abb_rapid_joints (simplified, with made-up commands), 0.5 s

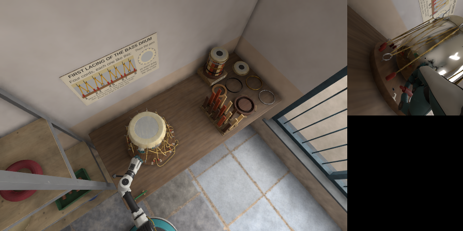R joints 37 2 53 -61 -60 63, 630 -386 49, 7 -49 -87, 64 -65 41, 2, tips 18 34 106, 19 57 107, 7 45 63, -10 43 56, -22 41 51. Torso joints 282. Base. Camera 346 -429 1405, 28 -26 -92, -61 -79 3
MoveAbsJ [36.7,2.2,52.9,-60.5,-59.9,62.9], v10, fine, tool0;
g_MoveTo 1.8;
Set_thumb [17.6,34.3,105.7];
Set_index [18.5,57.0,107.4];
Set_middle [6.5,45.0,62.6];
Set_ring [-10.0,42.8,55.9];
Set_little [-21.7,41.4,51.3];
Set_torso [282.2];
Set_base [0.0,0.0,0.0];

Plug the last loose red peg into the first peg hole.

MoveAbsJ [33.1,2.1,62.0,-56.6,-57.6,67.0], v80, fine, tool0;
g_MoveTo 0.0;
Set_thumb [18.1,41.9,102.2];
Set_index [20.1,48.4,102.9];
Set_middle [6.5,44.7,62.8];
Set_ring [-10.3,42.2,56.1];
Set_little [-21.0,40.8,51.8];
Set_base [0.1,0.1,0.0];
